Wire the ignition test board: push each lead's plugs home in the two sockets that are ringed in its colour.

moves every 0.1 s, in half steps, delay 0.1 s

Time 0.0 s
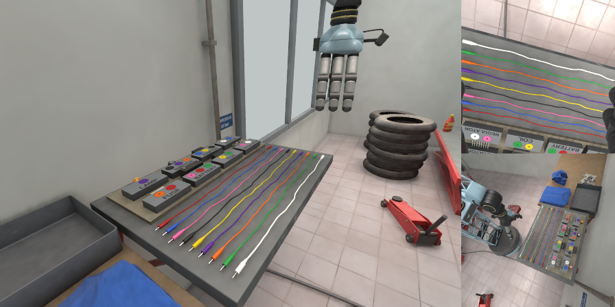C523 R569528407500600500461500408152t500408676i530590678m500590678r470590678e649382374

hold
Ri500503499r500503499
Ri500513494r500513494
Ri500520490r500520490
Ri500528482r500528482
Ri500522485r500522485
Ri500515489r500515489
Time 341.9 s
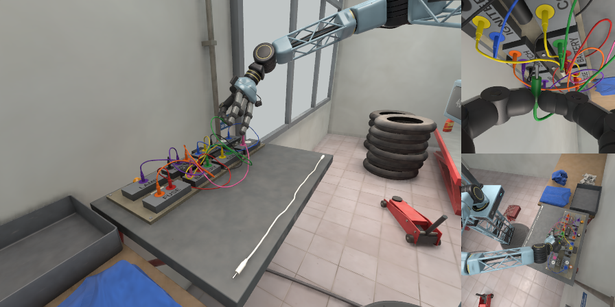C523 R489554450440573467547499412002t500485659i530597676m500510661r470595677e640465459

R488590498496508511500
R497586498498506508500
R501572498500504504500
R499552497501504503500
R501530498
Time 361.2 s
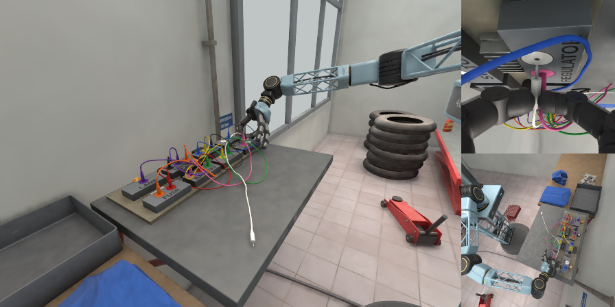C523 R511580480447567448570500429002t500485659i530596675m500509661r470596675e646515458

R502508501
R502506504
Re502512497
R503502502
R503500502
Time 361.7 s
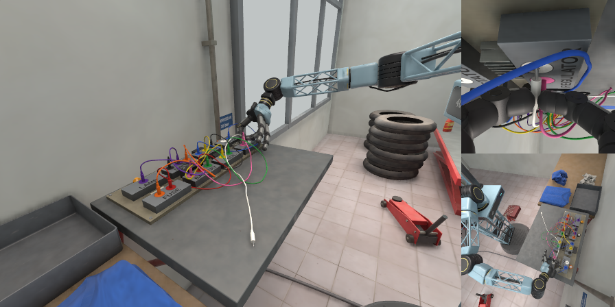C523 R511581480447567448570500429001t500485659i530596675m500509661r470596675e646517458

R506500506
R508498507503500499500
R511498509
R512496511502500497500
R514496512502500497500
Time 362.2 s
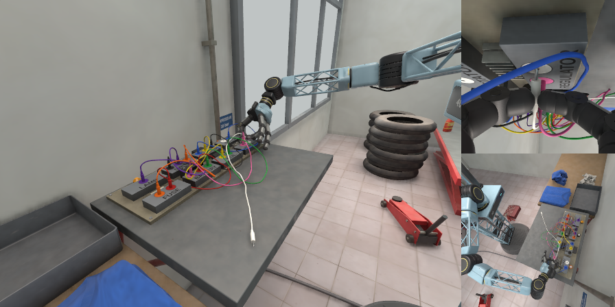C523 R512581481447568449570501429002t500484659i530596675m500509661r470596675e647517458

R515496513
R514498512504500498500
R512500511
R508500507t500514491i500499501m500480487r500499501
hold
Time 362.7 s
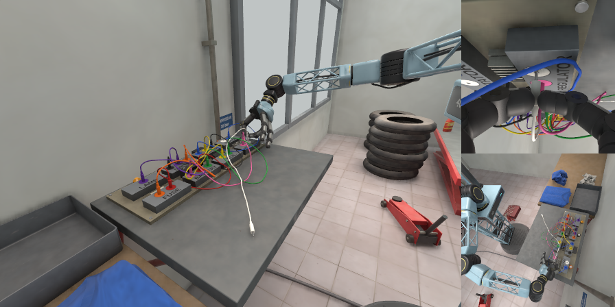C523 R515580484449570450570501429002t500484659i530596675m500509661r470596675e648515458

R502502501501500498500
hold
hold
Rt500520487i500501499m500471479r500501499
R500504500t500522484m500467474
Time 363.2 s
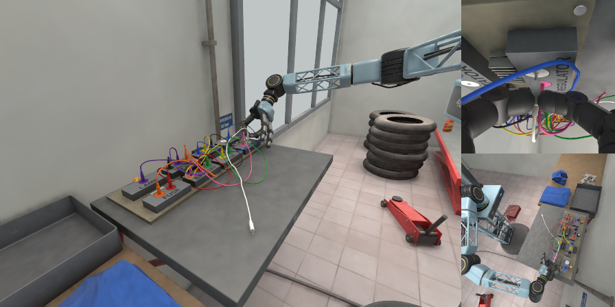C523 R516580485449570450570501429002t500484659i530595676m500509661r470595676e648514458

R500506500t500523483m500467473r500500499
R500510500i500499500m500466473e499514497
R500516500r500499501e498522496
R501518498
R501520498
